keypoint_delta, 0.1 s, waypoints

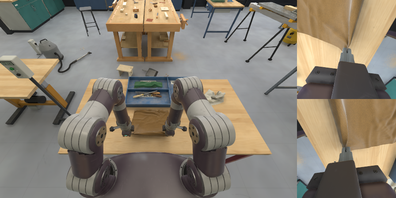R 136 813 326, -2 100 10, -1 -10 100, 2. L -139 812 323, 1 100 8, 0 8 -100, 2. Base. Head 0 52. Camera 1678, 0 79 61, 100 0 0

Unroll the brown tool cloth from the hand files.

R499513489502500497502502488 L500514490500499495500501486 E502500
